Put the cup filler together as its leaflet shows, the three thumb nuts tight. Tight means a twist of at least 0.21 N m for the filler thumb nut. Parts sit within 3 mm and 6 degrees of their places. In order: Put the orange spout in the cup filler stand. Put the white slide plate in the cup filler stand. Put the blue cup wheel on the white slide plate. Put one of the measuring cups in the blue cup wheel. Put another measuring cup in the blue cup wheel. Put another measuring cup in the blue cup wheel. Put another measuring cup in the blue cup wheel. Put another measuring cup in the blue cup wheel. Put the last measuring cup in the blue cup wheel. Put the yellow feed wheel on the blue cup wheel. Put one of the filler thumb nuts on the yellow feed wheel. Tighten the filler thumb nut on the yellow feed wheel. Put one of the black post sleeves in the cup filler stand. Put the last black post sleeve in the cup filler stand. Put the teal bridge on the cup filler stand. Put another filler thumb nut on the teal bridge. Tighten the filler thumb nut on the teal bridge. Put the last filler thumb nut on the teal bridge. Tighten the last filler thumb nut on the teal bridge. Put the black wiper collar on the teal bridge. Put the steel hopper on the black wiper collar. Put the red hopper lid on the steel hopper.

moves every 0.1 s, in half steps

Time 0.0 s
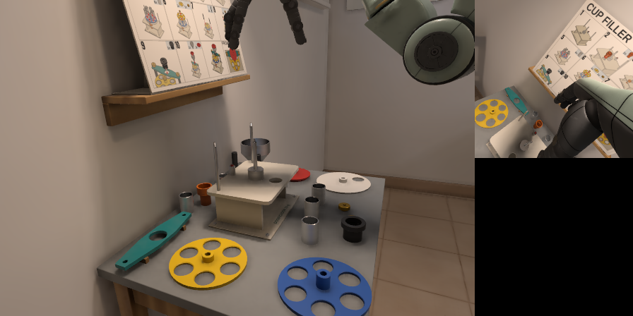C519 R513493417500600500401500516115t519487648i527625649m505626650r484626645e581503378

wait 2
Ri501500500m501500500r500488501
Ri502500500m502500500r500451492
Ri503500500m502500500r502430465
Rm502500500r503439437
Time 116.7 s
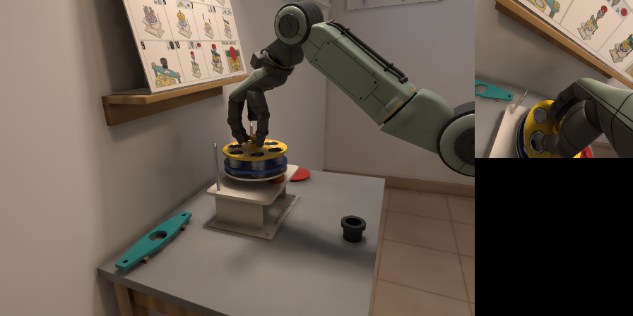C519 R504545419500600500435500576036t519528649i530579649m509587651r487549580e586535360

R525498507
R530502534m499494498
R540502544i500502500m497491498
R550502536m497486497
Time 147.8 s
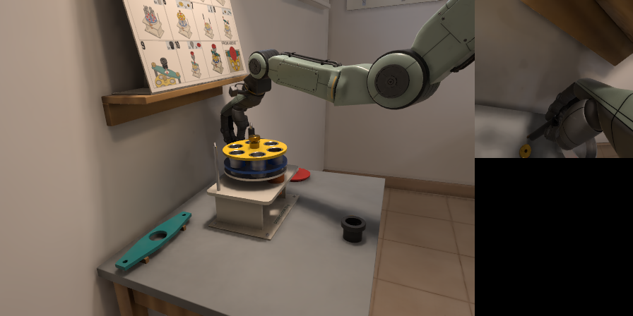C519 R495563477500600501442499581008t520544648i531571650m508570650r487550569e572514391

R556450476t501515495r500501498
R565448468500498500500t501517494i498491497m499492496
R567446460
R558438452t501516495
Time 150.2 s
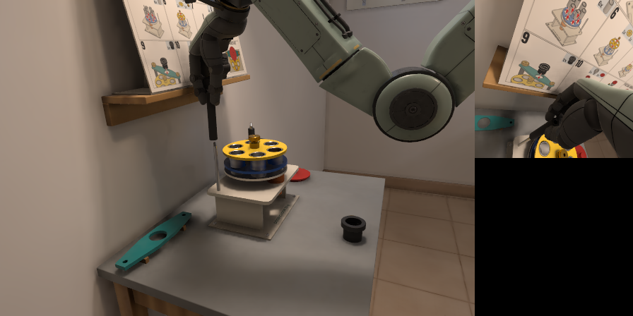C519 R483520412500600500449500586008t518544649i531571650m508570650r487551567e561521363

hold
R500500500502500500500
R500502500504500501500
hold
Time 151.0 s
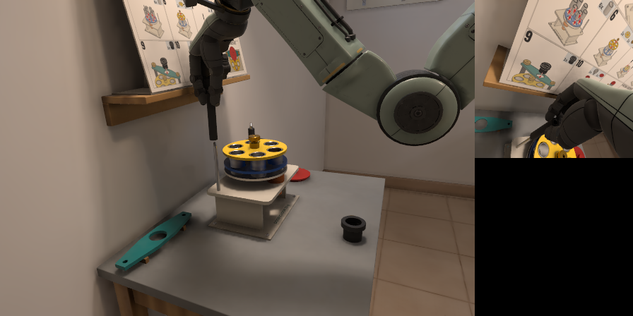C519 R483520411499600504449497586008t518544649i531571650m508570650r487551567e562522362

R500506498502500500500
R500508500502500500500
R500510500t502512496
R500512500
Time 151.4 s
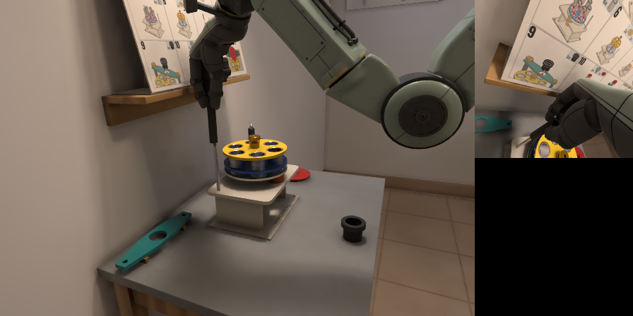C519 R483522411499600505449496586008t519544649i531571650m508570650r487551567e563523361

R500516500
R502520500
R502532500
R500544500
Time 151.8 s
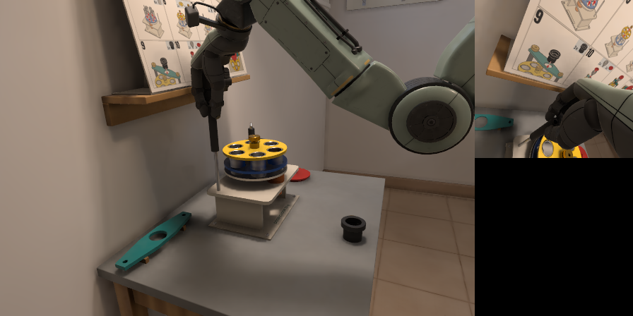C519 R483527411499600505449496586008t519544649i531571650m508570650r487551567e565524360

R500550500
R500550500
R500552498
R500552500
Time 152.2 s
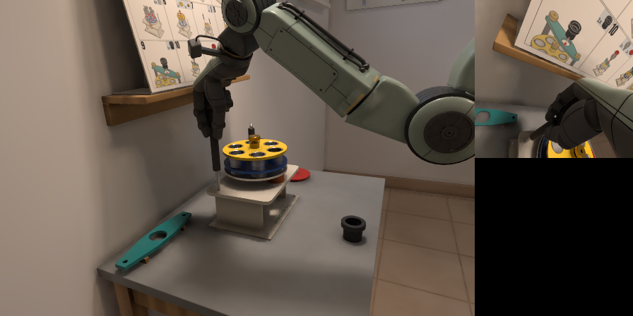C519 R483538411499600504449496586008t519544649i531571650m508570650r487551567e570528358

R500552500
R500550500
R500542500
R500530500
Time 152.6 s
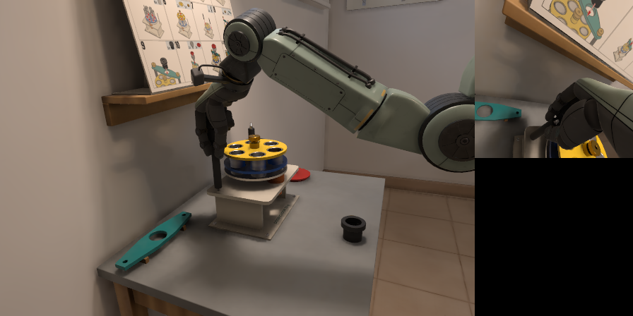C519 R483549411499600504449496586008t519544649i531571650m508570650r487551567e575530356

R500516500
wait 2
Rt501509497
Rt500504499i499498499m500498499
Rt500499500i500501500m500501500
hold
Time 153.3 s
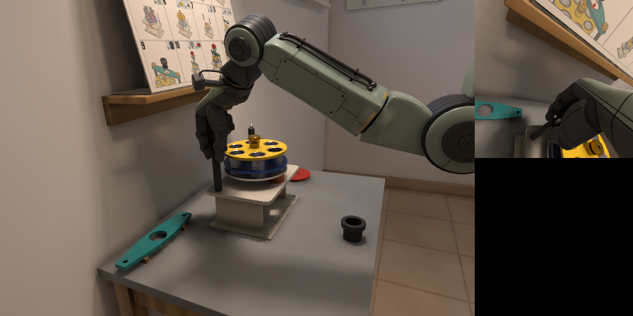C519 R483551411499600505449496586010t519542649i531572650m508571650r487551567e575531356

Ri500501500m500501500
Rt500499500i500501500m500501500
Rt500498500i500502500m500502500
Rt500496500i500505500m500505500
Ri500503500m500504500
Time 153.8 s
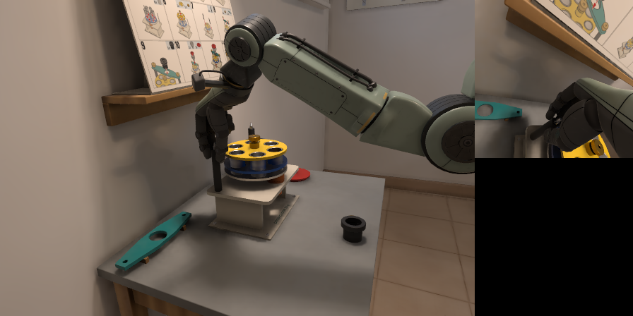C519 R483551411499600505449496586017t519539649i531576650m508574650r487551567e575531356

Rt500497500r500498505
R500498500i500499500r500499506
R500486500r500499506
R500472500r500499507
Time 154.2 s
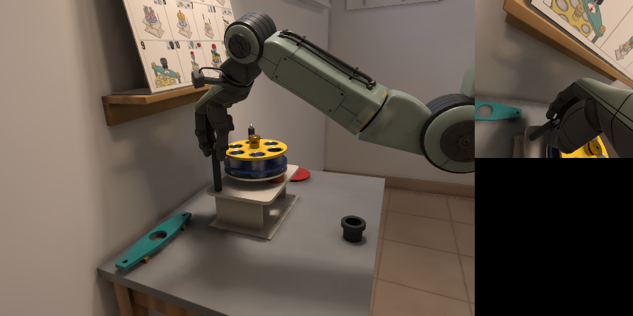C519 R483549411499600505449495586020t519537649i531576650m508576650r487550573e575531356

R500458500r500499506
R500450498r500499505
R502452490500498500500
R502460478500494500500t500498500i499501500m500501500
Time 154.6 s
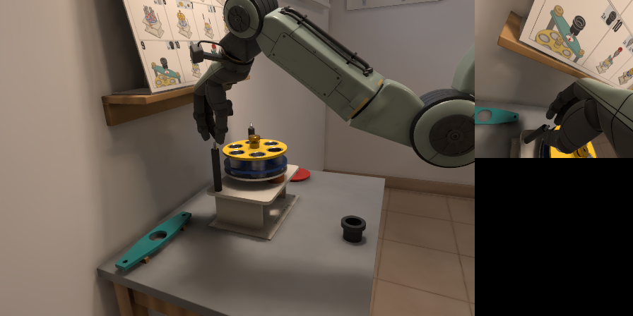C519 R484539410499600505448495585020t519537649i531576650m508576650r487549579e572529357

R499474465500488500500t500495500i499504500m500504500
R492490458500484500500t501492500i500508500m500508500
R486514459500482500500t501490500i500510500m500510500
R479534463498480500500t500489500i500511500m500511500
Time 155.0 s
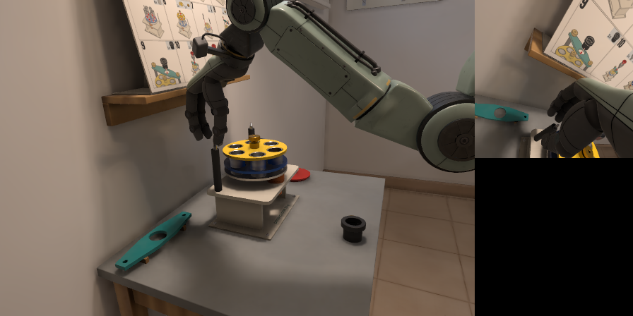C519 R482538402498600505439495579034t520530649i531583650m508583650r487549579e572530354

R469554472498478500500t500488500i500511500m500511500
R461570480498476500500t500488500i500511500m500511500
R457578492498478500500t500488500i500511500m500511500
R453580499498480502500t500489500i500511500m500511500
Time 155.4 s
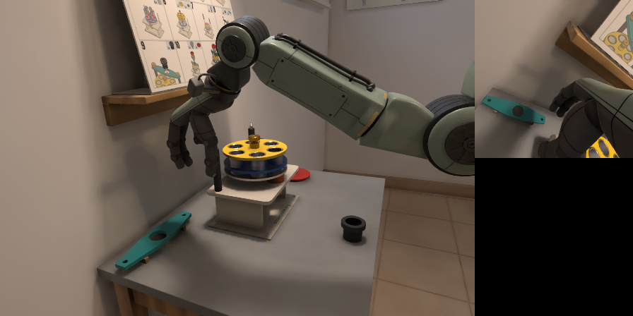C519 R472554398499600503425497567066t519514649i531598650m508599650r487549579e574531353

R452578505498480502500t500492500i500508500
R453578509498480500500
R453578513498482500500
R453578513498484502500
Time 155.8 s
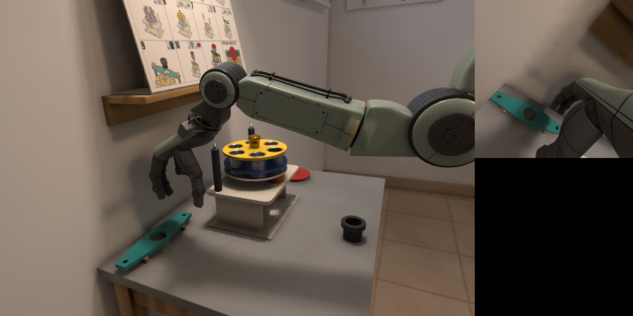C519 R462572399500600501417499555078t519508649i531604650m508604650r487549579e570528356

R455576512498484502500
R461570513500486500500
R469554510500490500500
R480538508500494502500
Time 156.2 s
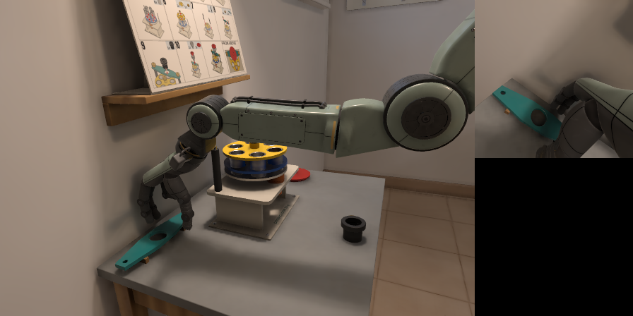C519 R454585401501600500412501547078t519508649i531604650m508604650r487549579e563523360

R489520504
R497506504502498502500
hold
hold
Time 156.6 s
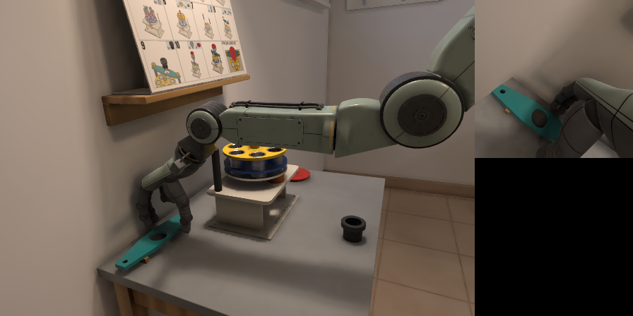C519 R453587402500600500411500546078t519508649i531604650m508604650r487549579e562522361

R500512500
R500522500t500502500i500497500m500498500
R500522500t500505500i500494500m500495500
R500518500t500509500i500491500m500491500
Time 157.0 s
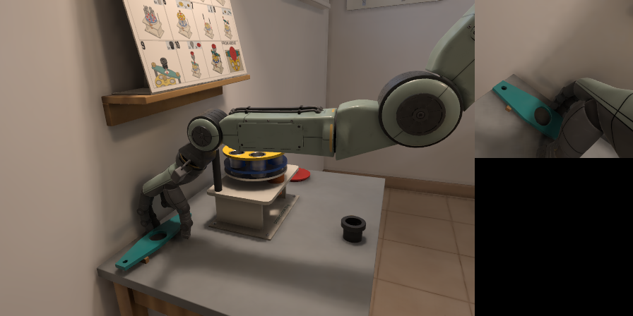C519 R453590402500600500411500546074t519509649i531602650m508602650r487549579e562522361

Rt500511500i500499500m500490500
Rt500511500i500502500m500489500
R500500500t500510500m500489500
Rt500498500i500498500m500500499
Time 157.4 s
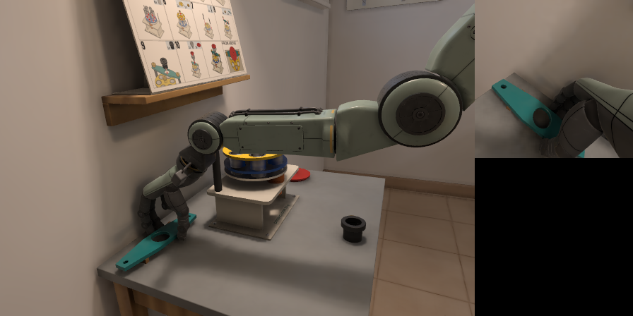C519 R453592402500600500411500546055t520521649i531601650m508590650r487549579e562522361

Rt500502499i500494500m500500499r500500499
Rt501512498i499490500m500496498r500500496
Rt502523496i499486499m500489498
Rm500489497r500500496
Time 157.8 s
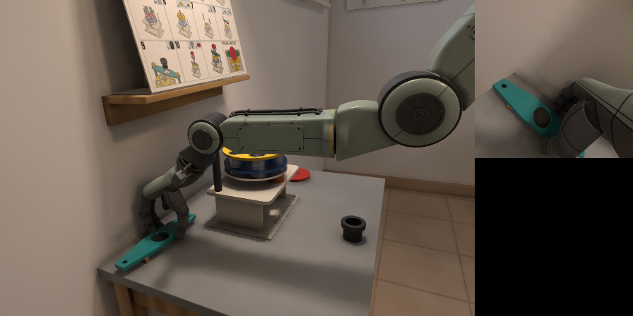C519 R453592402500600500411500546049t520524648i530593650m508591649r487549576e562522361

Rt501521496i500489499m500486497r500500497
Ri499489499m500486497r500500497
Rr500501497
Rt501522495r500501497
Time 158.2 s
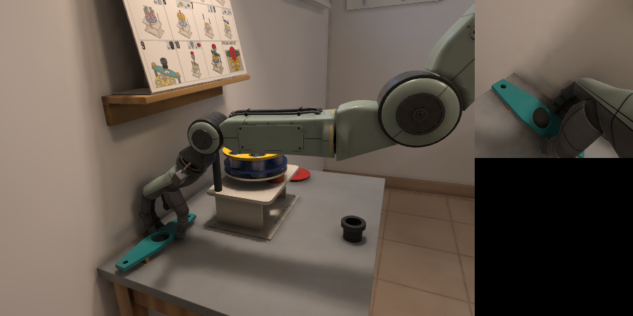C519 R453592402500600500411500546048t520523649i530592650m508589650r487549572e562522361

R500492498
R503474496r500501497
R505452487500502500500
R509430473500504500500
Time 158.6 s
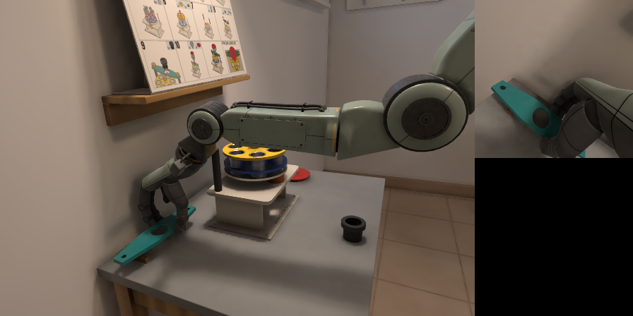C519 R454585400500600500412500547048t520524649i530592650m508590650r487550569e563523360

R516416460500506500500i500490498r500501498
R521410453498508500500
R531412455498512498500
R543414457498514498500
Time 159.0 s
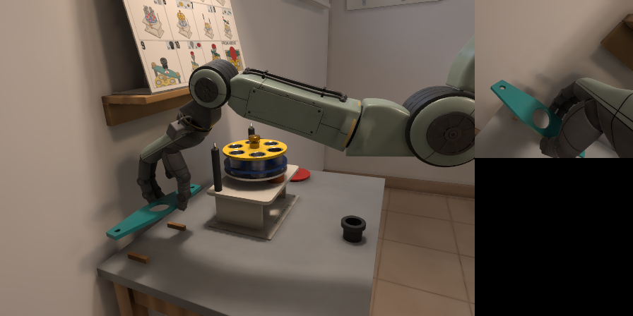C519 R460566391499600500415499553048t520523649i531592650m508589650r487551567e568527354

R553418465500516500500
R561424477500516498500
R564428494498512498500
R561432512498508498500
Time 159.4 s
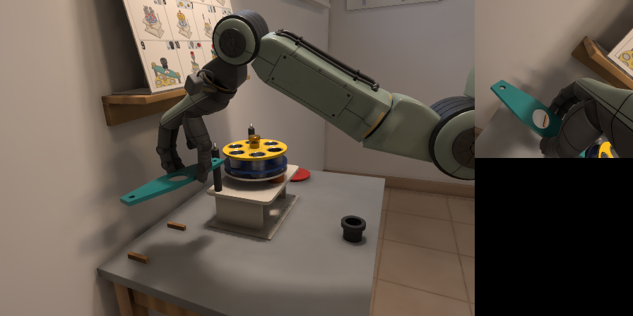C519 R473549387499600501421499562048t520523649i531592650m508589650r487551567e574531351

R559440534498502498500
R557442552498496500500
R556450568496492499500
R554460580498490500500
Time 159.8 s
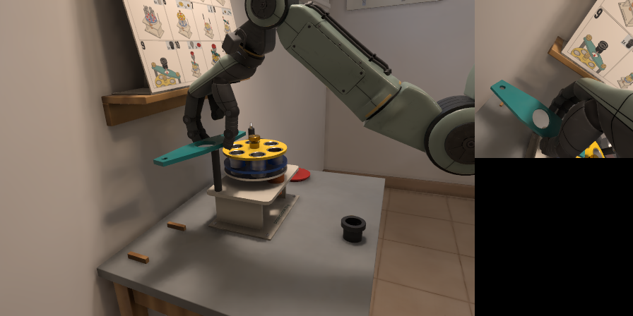C519 R486538399499600499419499559048t520523649i531592650m508589650r487551567e577532356

R550472589498490500500
R547484593498488500500
R541494595498488500500
R536504599500488500500
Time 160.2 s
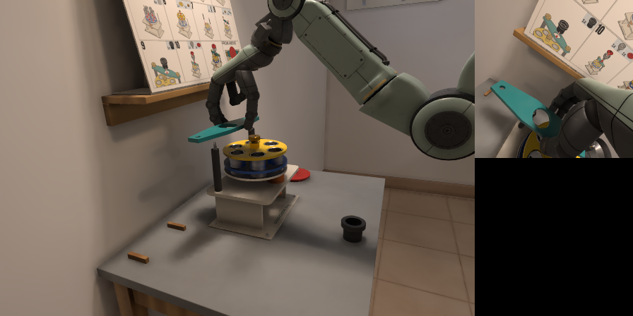C519 R496535419499600498414500551048t520523649i531592650m508589650r487551567e579530366

R525508594500488500500
R512512586498490500500
R499512571500492500500
R495512550500494500500
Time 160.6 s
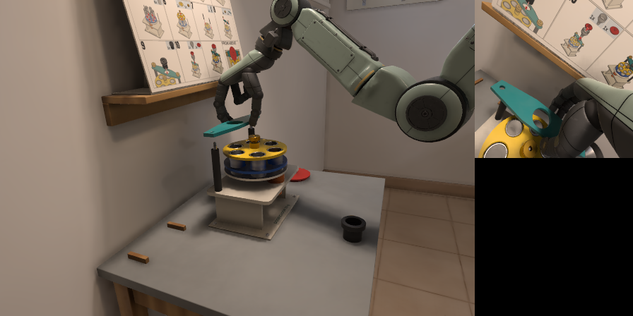C519 R498538437499600497410501544048t520523649i531592650m508589650r487551567e579526377

R493508527
R496504509502500502500
hold
hold
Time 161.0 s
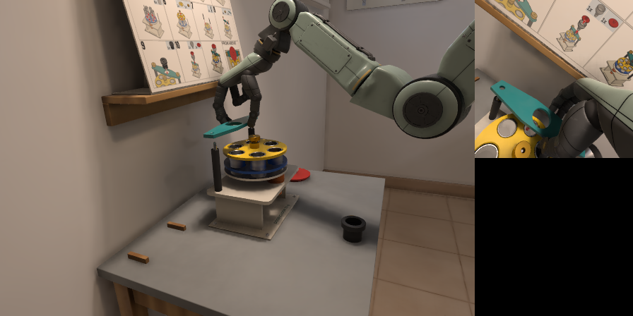C519 R497539439499600497410500544048t520523649i531592650m508589650r487551567e579525379

hold
R500502500500498500500
R500506500502496498500
R502510500502496498500
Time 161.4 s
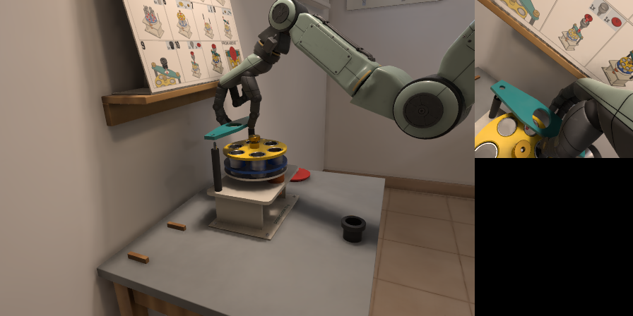C519 R497540439499600498409500542048t520523649i531592650m508589650r487551567e579525379

R502512500
R502516500500498500500
R500520500
R500520500
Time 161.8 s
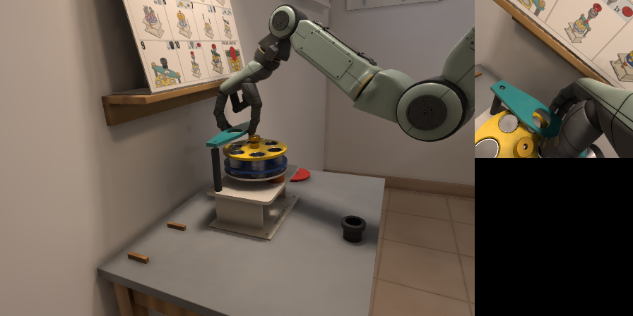C519 R497544440499600498409500541048t520523649i531592650m508589650r487551567e580526378

R500516500t503522495
R500508498
R500502500
R500500500
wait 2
Rt501512498i499495499m499493498
Rt500501500i500500501m500499500
Rt500499500i500501500m500501500
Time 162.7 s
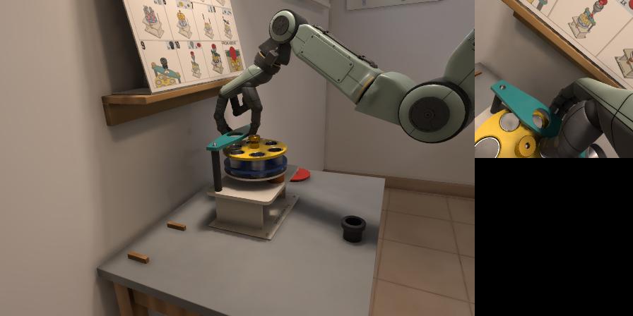C519 R497546440499600498409500541051t520521649i531593650m508590650r487551567e581527377

hold
Rt501500500i500501500m500501500
Rt500499500i500501500m500501500
Rt500496500i500504500m500504500
Rm500504500
Ri500502500r500499502
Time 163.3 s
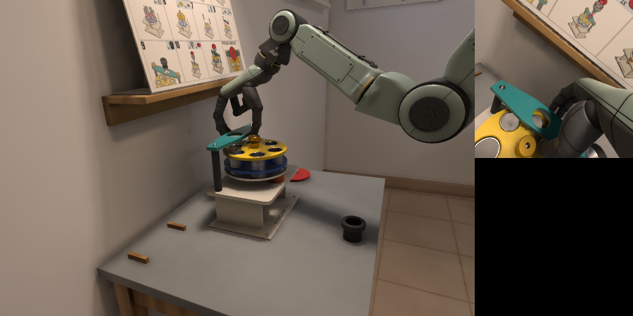C519 R497546440499600498409500541058t520518649i531596650m508594650r487551567e581527377

Ri500499500r500499506
R500492500r500498509
R500476500r500498508
R509466496r500499506
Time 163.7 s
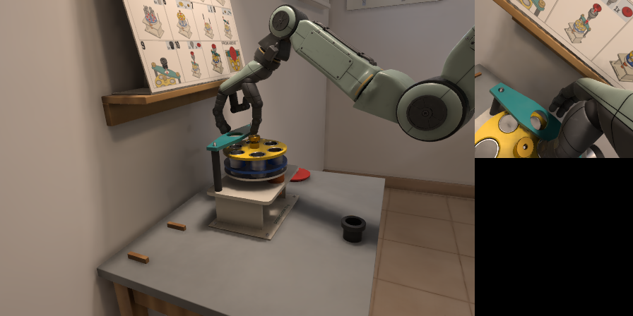C519 R497542440499600499409500541060t520517649i531595650m508595650r487549576e580526378

R527466489r500499504
R548472481502500500500t499504500i500496500m500496500
R570478473t499507500i500493500m500493500
R584492467500500502500t500510500i500490500m500490500
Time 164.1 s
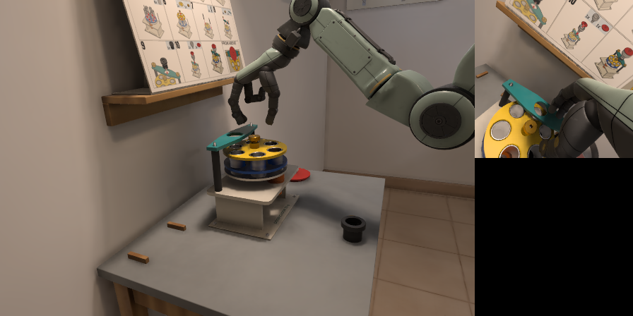C519 R509537435498600500409498541050t519522649i531591650m508590650r487548579e585529375

R591506462500498502500t500502500i500497500m500497500
R593522461t501506499i499497499m500497499r500501499
R589532460500498500500t500499500i500498500m500498500r500501500
R585544461500496500500t500503500i500495500m500495500
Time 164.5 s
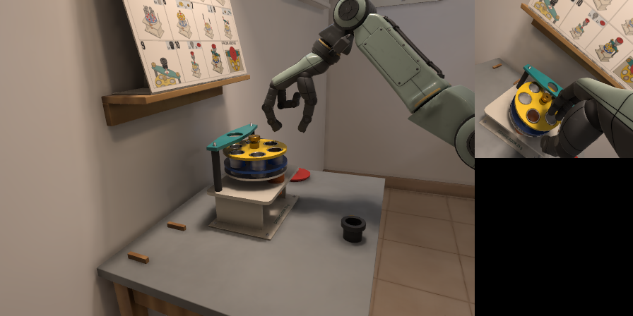C519 R527541427497600501409497540041t520526648i531586650m508586649r487549579e599537364

R579554462500496500500t500503500r500500501
R573564461
R564570461500498500500t500506499i499497499m500497499r500500499
R556576464500496500500t501514498i499493499m499493498r500500496
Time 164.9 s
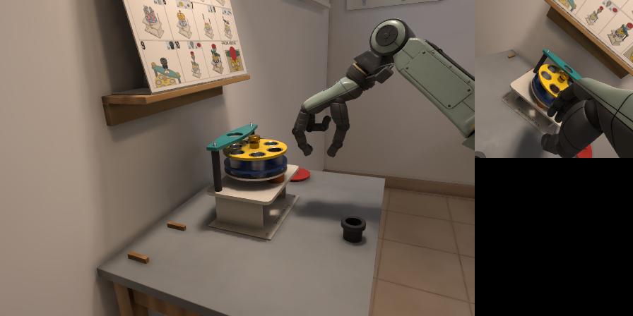C519 R543554419496600501408496538034t520529648i531582650m508582650r487549580e613541347

R551582467500496500500t499500500i500500501m499500500r500499500
R547584466500496500500t500502500i500499500m500499500r500500501
R545586468502496500500t499493501i501504500m501504501r500500503
R541584469i500502500
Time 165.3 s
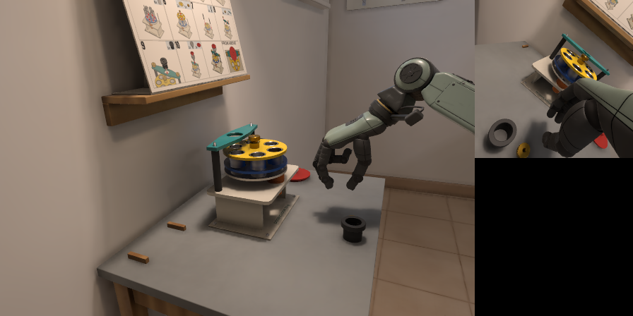C519 R554575411495600502406495535030t520532648i531581649m508581649r487549580e622541330

R536578472500498500500m500502501
R528564479500498500500
R519546485
R510528492500498498500
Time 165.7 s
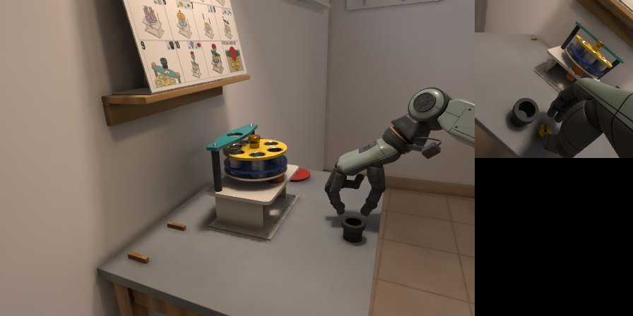C519 R560587407495600501406494534033t519530648i530582650m508582650r487549580e625540321

hold
R502502500500500500500
hold
hold
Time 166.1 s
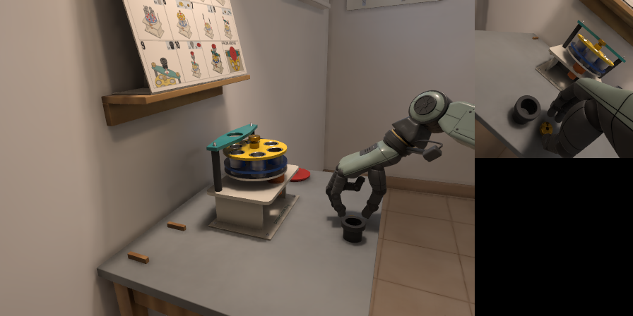C519 R560588406495600502406495533033t519530648i530582650m508582650r487549580e625540320

R500510500
R500520500t500501501i500498500m500498500
R500524500t500505501i500495500m500494500
R500520500t500508500i500491500m500491500
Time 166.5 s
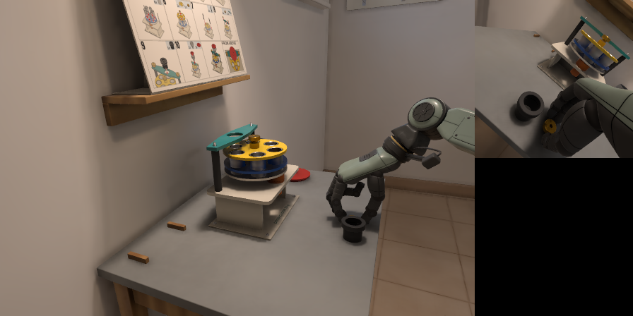C519 R560592406495600502406495533027t519533649i530579650m508579650r487549580e625540320

R500512500t500506500i500495500m500494500
Rt500506500i500494500m500494500
Rt500504499i500498499m500498499
Rt501511497i499495499m500495498r500500497
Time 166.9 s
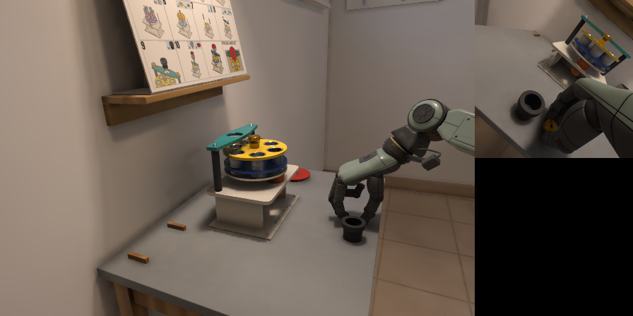C519 R560593406495600502406495534021t519534650i531575650m508574651r487549580e625540320

Rt501517494i499493497m500493496r500500496
Rt502520494i499492497m499492496
Ri499491497m499491496r500500496
hold
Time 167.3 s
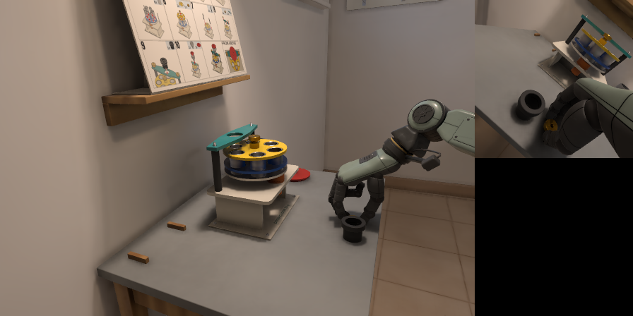C519 R560593406495600502406495533019t520536648i531574650m508573649r487549575e625540320

Rm500492497r500500497
Rr500501497
hold
R498502500r500501497
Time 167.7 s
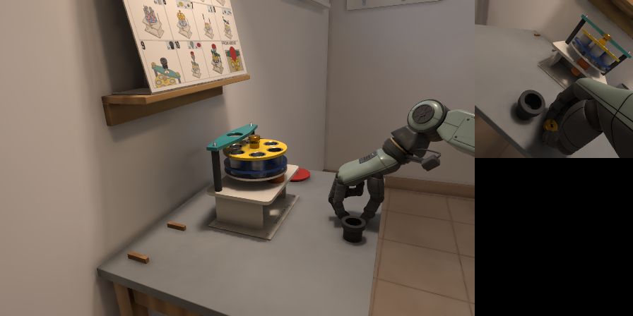C519 R560593406495600502406495533019t520536648i531574650m508573649r487550572e625540320

R496488499
R492468500r500501497
R482442501
R468426498
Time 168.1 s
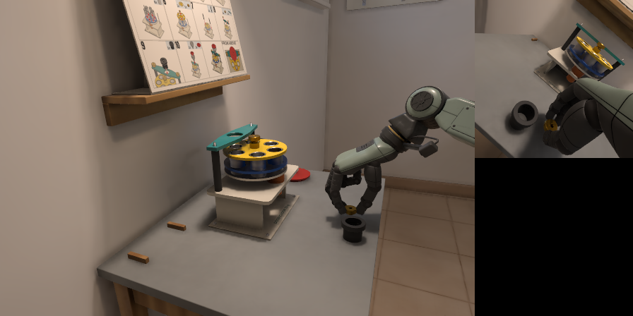C519 R557584406495600502406495534019t519536648i531574650m508573650r487551568e625540322

R454418495500502500500r500501499
R446416494
R441420491500502502500
R437422490500502502500
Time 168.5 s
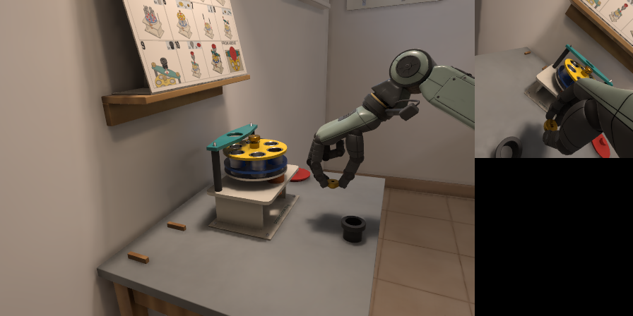C519 R545566405495600502407494535019t519536648i531574650m508573650r487551568e624541330

R434424491
R430426493500502500500
R425432498
R420438501500502502500
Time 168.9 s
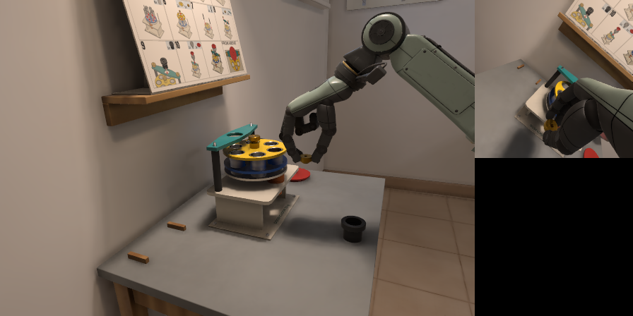C519 R529550404495600503407494537019t519536648i531574650m508573650r487551568e614542343

R415446506
R413452510500502502500
R410458513500504500500
R410462515500504500500
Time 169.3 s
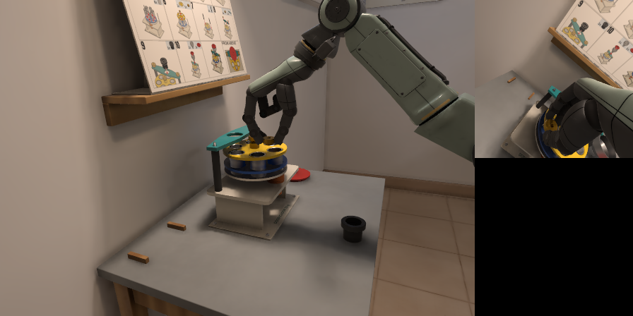C519 R510540406496600503408495539019t519536648i531574650m508573650r487551568e598538355

R405468518500504502500
R406476521
R415488518500502502500
R426500516
